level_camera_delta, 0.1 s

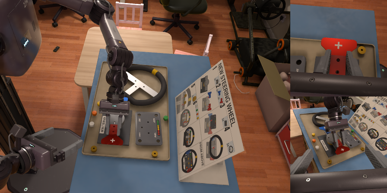R -189 659 395, 54 41 73, 84 -25 -48, 110. L -58 829 534, -3 77 -64, -100 0 4, 31. Base. Camera 919, 6 75 66, 100 -8 0

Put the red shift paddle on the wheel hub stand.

R500500500500500500500 L499504500500500500469 B500500500
